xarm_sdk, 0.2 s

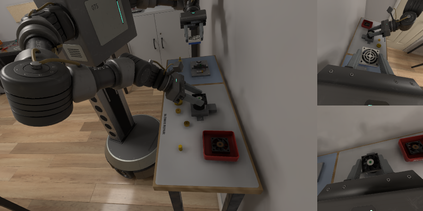R 571 -158 68, 77 29 -56, 35 -94 0, 49. L 485 80 187, 30 -80 -53, -94 -35 0, 50. Base. Camera 693 -612 461, -41 63 -66, 89 43 -15
right.set_servo_cartesian([570.5, -157.6, 68.1, -179.7, -55.8, 20.4])
right.set_gripper_position(380)
left.set_servo_cartesian([484.6, 79.7, 186.5, 179.8, -58.1, -69.3])
left.set_gripper_position(385)
base.move(0.0, 0.0, 0.0)

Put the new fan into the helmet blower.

right.set_servo_cartesian([570.8, -157.7, 66.6, -179.7, -55.8, 20.4])
right.set_gripper_position(360)
left.set_servo_cartesian([484.7, 80.0, 186.5, 179.7, -58.1, -69.3])
left.set_gripper_position(364)
base.move(0.2, 0.0, 0.0)
